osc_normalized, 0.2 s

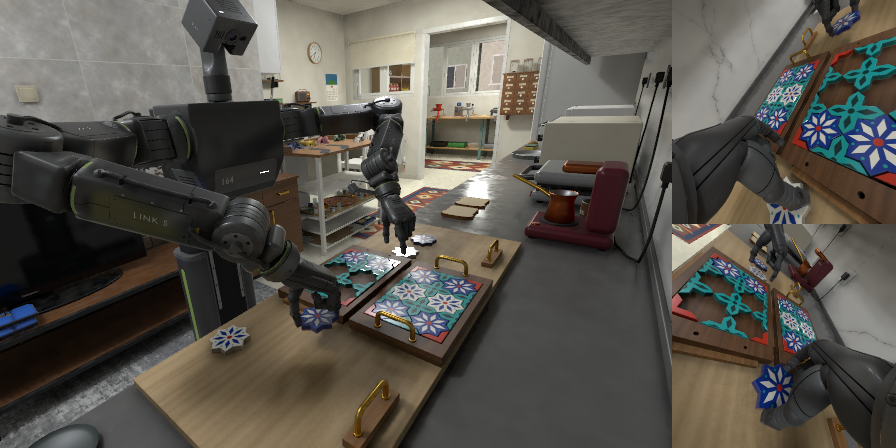R 514 -190 963, 1 1 -100, 51 86 2, 35, tips 12 6 105, 13 71 105, 5 37 58, -8 34 52, -18 34 46. L 481 133 962, 2 0 -100, -87 50 -2, 43, tips 13 -1 104, 13 -77 106, 5 -37 62, -9 -34 56, -18 -32 50. Base. Camera 844 -537 1294, -59 73 -34, 79 61 -5

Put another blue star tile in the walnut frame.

[-0.203, 0.213, 0.019, -0.007, 0.003, 0.066, 0.49, 0.000, 0.000, 0.000, 0.000, 0.000, 0.000, 0.000, 0.000, 0.000, 0.000, 0.000, 0.000, 0.000, 0.000, 0.000, 0.007, 0.128, -0.023, -0.003, 0.007, -0.058, -0.05, 0.000, 0.000, 0.000, 0.000, 0.000, 0.000, 0.000, 0.000, 0.000, 0.000, 0.000, 0.000, 0.000, 0.000, 0.000, 0.000, 0.000, 0.000]
